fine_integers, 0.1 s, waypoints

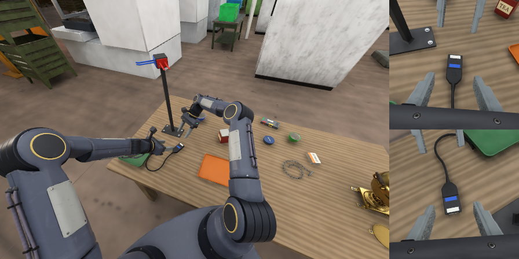R 595 -184 105, -21 61 -76, 95 32 -1, 58. L 541 -69 112, 30 -66 -69, -91 -42 1, 58. Base. Camera 47 -32 763, 62 -26 -74, -39 -92 0
59545,-18400,10499,-14684,-20409,-5316,5767,54126,-6900,11166,21513,-13614,9208,5843,0,0,0

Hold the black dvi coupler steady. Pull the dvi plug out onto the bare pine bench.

59417,-18214,9992,-14155,-20583,-5227,5767,54302,-7344,10478,21628,-13764,9054,5843,6,-27,9
